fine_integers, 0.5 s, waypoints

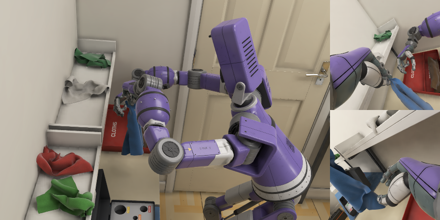R 585 -124 221, -46 79 -41, 86 50 0, 31, tips 15 24 124, 24 70 126, 6 70 125, -10 40 66. L 536 6 383, 15 -15 -98, -70 68 -21, 0, tips 15 -41 125, 25 -49 125, 7 -46 125, -10 -43 56. Base. Camera 242 1267 1305, 10 -80 -59, -98 -19 9
58500,-12411,22144,-10227,-17830,-6626,3127,1454,2376,12434,2399,7000,12556,647,7006,12534,-991,4002,6600,53600,599,38310,-11874,28086,-3007,0,1531,-4084,12508,2523,-4911,12537,733,-4602,12487,-997,-4340,5560,0,0,0

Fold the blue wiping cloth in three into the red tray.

58498,-12412,22143,-10228,-17830,-6627,3162,1466,2352,12437,2414,6940,12568,645,7024,12540,-989,4002,6610,53594,603,38330,-11873,28088,-3010,0,1735,-6064,11737,2121,-3967,12175,546,-3889,12076,-996,-4346,5558,6,-15,1
